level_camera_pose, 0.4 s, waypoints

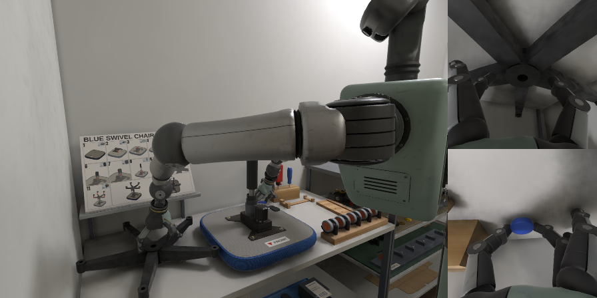R 218 549 1343, -18 92 35, -89 0 -46, 33, tips 0 -26 145, 23 85 142, 0 24 147, -23 82 143. L -262 490 823, -20 96 20, -71 0 -71, 91, tips 0 55 145, 23 -96 135, 0 -54 147, -23 -102 129. Base. Camera 568, 0 17 99, 100 2 0
R554637586482592535411500454033t500500500i500500500m500500500r500500500 L434622456480596520429500429091t500500500i500500500m500500500r500500500 B500500500

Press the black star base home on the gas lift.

R555637586482592535411500454019t500510497i500496502m500484495r500497502 L434629455480596520430500429092t500501500i500496496r500499500
